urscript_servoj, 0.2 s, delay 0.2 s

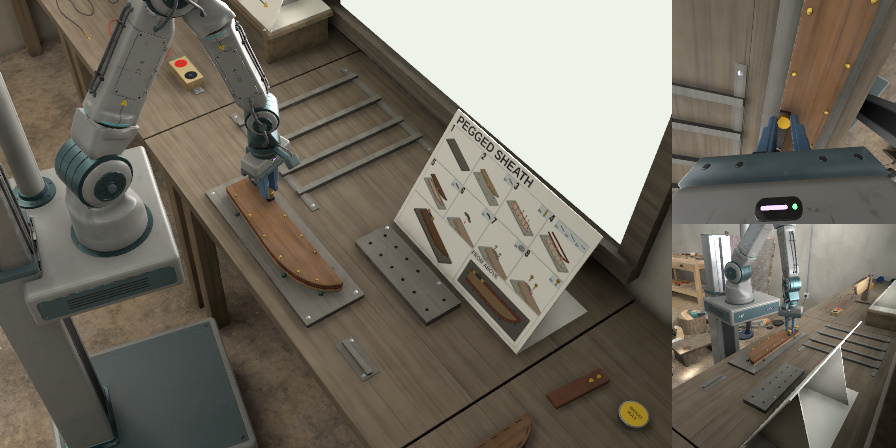R joints -20 29 -13 135 24 17 46, 406 54 870, 0 1 -100, -87 -50 -1, 18. Torso joints 553. Base. Camera 106 -1191 2190, 23 62 -75, 94 -35 -1
servoj([-0.3563, 0.5134, -0.2315, 2.3584, 0.4104, 0.3019, 0.8082])
rq_move(213)
set_torso([0.553])
set_base([0.000, 0.000, 0.0000])

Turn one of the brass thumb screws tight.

servoj([-0.5390, 0.5541, -0.4403, 2.3603, 0.7324, 0.3558, 1.4280])
rq_move(254)
